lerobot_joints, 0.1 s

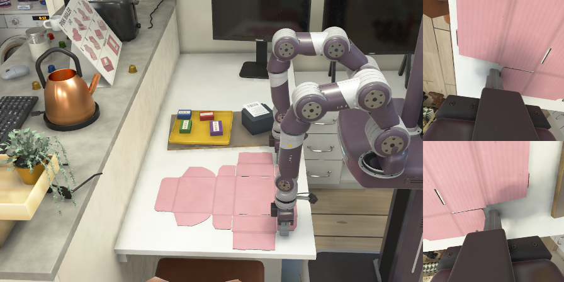R joints 0 45 33 109 -2 -6 2, 327 -179 12, 0 -1 -100, 1 -100 1, 0. L joints 3 25 64 88 -17 4 15, 327 216 12, 0 1 -100, 1 -100 -1, 0. Torso joints 706. Base. Camera 410 1380 1164, 10 -82 -56, -100 -8 -5
{"right_j1.pos": -0.4, "right_j2.pos": 44.9, "right_j3.pos": 33.0, "right_j4.pos": 108.9, "right_j5.pos": -2.1, "right_j6.pos": -6.3, "right_j7.pos": 1.9, "right_grip.pos": 0, "left_j1.pos": 3.2, "left_j2.pos": 25.2, "left_j3.pos": 63.9, "left_j4.pos": 87.6, "left_j5.pos": -17.5, "left_j6.pos": 3.8, "left_j7.pos": 14.6, "left_grip.pos": 0, "t1.pos": 706.4, "forward.pos": 0.0, "left.pos": 0.0, "turn_left.pos": 0.0}

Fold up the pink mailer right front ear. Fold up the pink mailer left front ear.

{"right_j1.pos": -2.2, "right_j2.pos": 45.1, "right_j3.pos": 33.1, "right_j4.pos": 108.8, "right_j5.pos": -1.7, "right_j6.pos": -6.8, "right_j7.pos": 3.4, "right_grip.pos": 0, "left_j1.pos": 2.2, "left_j2.pos": 27.9, "left_j3.pos": 59.6, "left_j4.pos": 90.9, "left_j5.pos": -15.3, "left_j6.pos": 2.3, "left_j7.pos": 13.4, "left_grip.pos": 0, "t1.pos": 705.2, "forward.pos": 0.0, "left.pos": 0.1, "turn_left.pos": 0.0}
